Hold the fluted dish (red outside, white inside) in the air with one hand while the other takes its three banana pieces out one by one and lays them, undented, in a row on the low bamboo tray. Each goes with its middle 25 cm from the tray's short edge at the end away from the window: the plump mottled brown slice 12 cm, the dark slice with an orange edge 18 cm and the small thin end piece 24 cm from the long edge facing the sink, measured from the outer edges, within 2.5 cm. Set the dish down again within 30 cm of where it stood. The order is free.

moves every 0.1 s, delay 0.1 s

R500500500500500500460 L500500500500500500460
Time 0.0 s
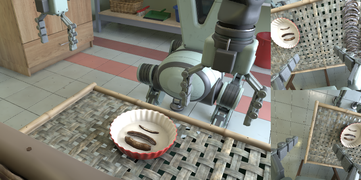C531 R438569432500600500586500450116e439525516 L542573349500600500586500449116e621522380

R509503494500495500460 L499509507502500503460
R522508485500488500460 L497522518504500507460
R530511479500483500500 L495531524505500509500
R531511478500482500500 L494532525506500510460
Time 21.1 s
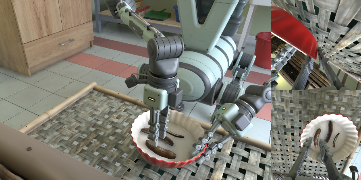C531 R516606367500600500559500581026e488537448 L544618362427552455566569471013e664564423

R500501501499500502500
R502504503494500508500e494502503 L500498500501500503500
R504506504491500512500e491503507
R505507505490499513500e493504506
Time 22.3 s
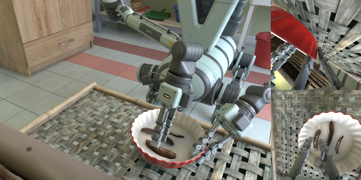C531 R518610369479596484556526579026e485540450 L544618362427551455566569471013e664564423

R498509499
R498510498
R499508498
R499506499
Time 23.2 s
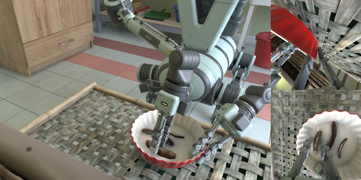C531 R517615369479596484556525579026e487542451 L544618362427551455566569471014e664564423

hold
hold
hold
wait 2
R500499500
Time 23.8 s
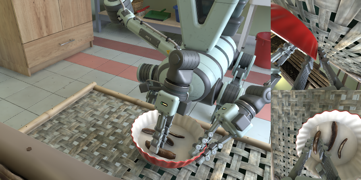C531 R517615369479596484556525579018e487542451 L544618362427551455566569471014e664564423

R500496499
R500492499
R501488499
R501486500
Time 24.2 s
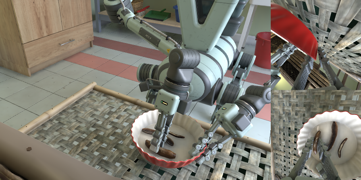C531 R517613368479596484556525579017e486541450 L544618362427551455566569471014e664564423

R501488500
R500492500
hold
hold
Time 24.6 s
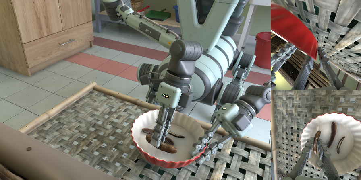C531 R517609368479596484556525579017e485539450 L544618362427551455566569471014e664564423

hold
R496487509
R490476520
R483479532499499499500
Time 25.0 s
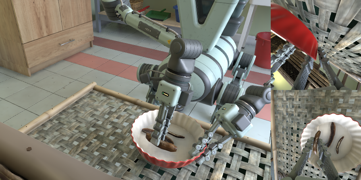C531 R516605371479596484556526579016e480538453 L544618362427551455566569471014e664564423

R478489542499499498500e457498532
R475496547499499498500
R475498547
R474500548500499499500
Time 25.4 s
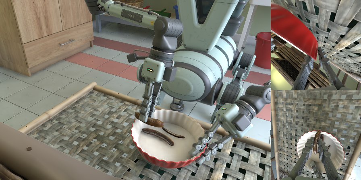C531 R507600389481596481555526579016e462538469 L544618362427551455566569471014e664563423

R475500548500499498500
R475501548500499498500
R475504548500499498500
R477515544500499498500
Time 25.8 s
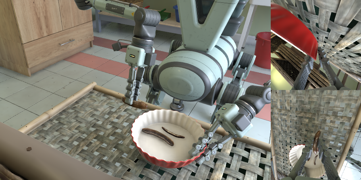C531 R496601410484597479554526580016e449537491 L544618362427551455566569471014e664564423

R481528537500499499500
R488541524e496507526
R494547512
R497542505
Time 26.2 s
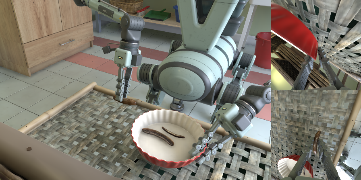C531 R489615424486597479553526581016e447541503 L544618362427551455566569471014e664563423

R499532503
R500519502
R500510502
R499505500
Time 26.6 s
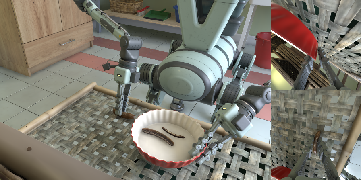C531 R488627425486597479553526581016e449545504 L544618362427551455566569471014e664563423

R499504500
R500502500
hold
hold
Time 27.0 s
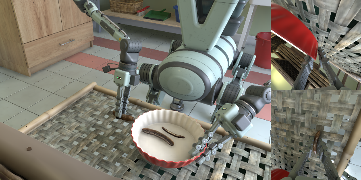C531 R488629425486597479553526581016e449545504 L544618362427551455566569471014e664563423

hold
R500499500500500500509
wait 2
R500500500
hold
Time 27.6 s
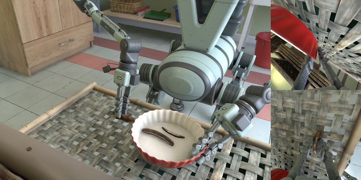C531 R488629425486597479553526581026e449545504 L544618362427551455566569471014e664563423

hold
R501492500
R502480498
R504467494
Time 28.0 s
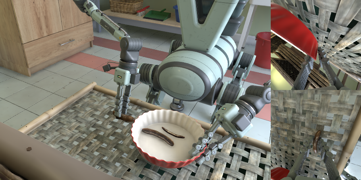C531 R489625425486597479553526581026e448544504 L544618362427551455566569471014e664563423

R507458489
R511455483e498486479
R516458477501500499500e502487470
R521467470503499499500
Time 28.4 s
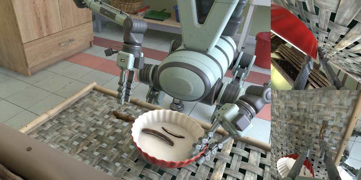C531 R494606418486597479554525581026e447538495 L544618362427551455566569471014e664564423

R525480464506499498500
R528491461507499498500
R529499459507500497500
R530503459508499497500
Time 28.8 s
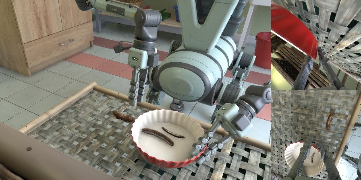C531 R505601400490599489553514583026e458538474 L544618362427551455566569471014e664564423

R529504459507499497500
R527503462506499497500
R522503468505499498500
R515502477503500499500
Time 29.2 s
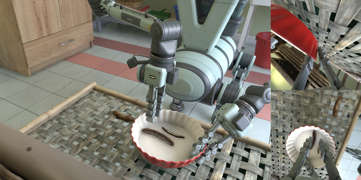C531 R517603384494600501552502585026e476538456 L544618362427551455566569471014e664564423

R509501487501500499500
R504501494
R501500498500500500500
R500500499
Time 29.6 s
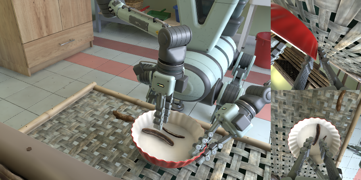C531 R520603380495600503552500585026e480537452 L544618362427551455566569471014e664564423

hold
hold
hold
R500511503500502500500
R500521506500504500500
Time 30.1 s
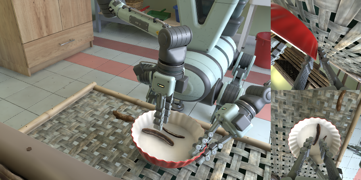C531 R520603380495600503553500585026e481538452 L544618362427551455566569471014e664564423

R500522504
R499515501e501503501
R500508501
R500501500499501500500
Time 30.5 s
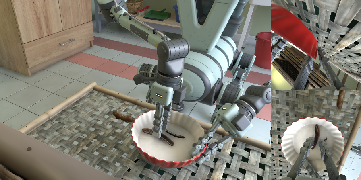C531 R520612382495600503555500583026e481541453 L544618362427551455566569471014e664564423

hold
hold
R500506500
R499511500
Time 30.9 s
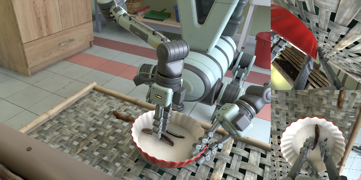C531 R520612381495600503556500583026e481541454 L544618362427551455566569471014e664564423

R500509501
R500504500
R500502500
hold
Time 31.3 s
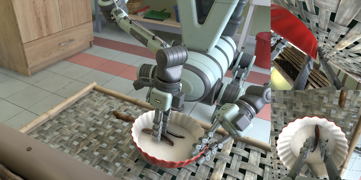C531 R519616382495600503556500583026e482542454 L544618362427551455566569471014e664564423

hold
hold
R500499500500500500491
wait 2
R500500500
hold
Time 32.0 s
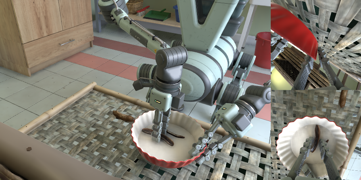C531 R519616382495600503556500583022e482542454 L544618362427551455566569471014e664564423

hold
hold
hold
R500498500
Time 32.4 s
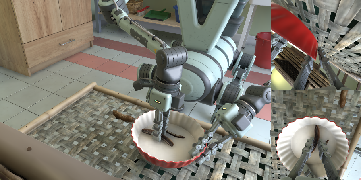C531 R519616382495600503556500583017e482543454 L544618362427551455566569471014e664564423

R500495500
R501490500
R501486500
R500486500
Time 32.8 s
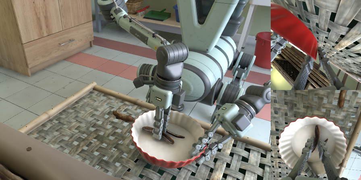C531 R520612382495600503556500583017e481541454 L544618362427551455566569471014e664564423

R500490500
R500495499
R500498499
hold
